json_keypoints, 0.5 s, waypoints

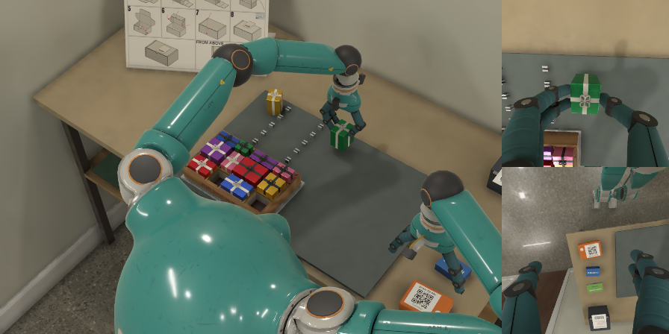R 301 -251 280, 0 0 -100, 0 100 0, 126, tips 0 -75 146, 12 74 147, -12 74 147. L 599 205 100, 1 1 -100, 7 -100 -1, 37, tips 0 27 145, 12 -27 146, -12 -27 146. Base. Camera -485 -653 1620, 42 48 -77, 70 -72 -6
{"right": {"points": [301.7, -251.5, 399.5, 301.2, -324.2, 279.3, 301.4, -178.1, 279.7], "thumb": [0.0, -74.9, 145.6], "index": [11.5, 73.7, 146.7], "middle": [-11.5, 73.7, 146.7]}, "left": {"points": [597.7, 203.6, 220.2, 600.6, 177.1, 99.9, 596.8, 233.5, 100.7], "thumb": [0.0, 26.8, 145.0], "index": [11.5, -26.8, 146.2], "middle": [-11.5, -26.7, 146.4]}, "base": [0.0, 0.0, 0.000]}

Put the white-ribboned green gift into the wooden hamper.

{"right": {"points": [301.1, -251.2, 399.2, 301.0, -324.2, 279.2, 301.3, -178.1, 279.3], "index": [11.5, 73.6, 146.8], "middle": [-11.5, 73.6, 146.8]}, "left": {"points": [497.5, 205.8, 273.2, 512.9, 193.8, 153.0, 490.7, 229.0, 153.8], "thumb": [0.0, 15.1, 140.9], "index": [11.5, -16.2, 143.4], "middle": [-11.5, -16.1, 143.6]}, "base": [0.1, 0.3, 0.000]}
